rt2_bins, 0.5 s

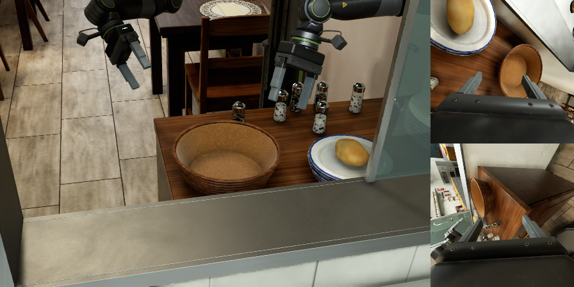R 601 143 122, -2 82 -57, 1 -57 -82, 90. L 441 511 160, 48 20 -86, 88 -12 46, 90. Camera 1257 1207 750, -54 -63 -56, -77 64 3

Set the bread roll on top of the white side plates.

1 128 128 128 128 128 128 47 128 128 128 128 128 128 46
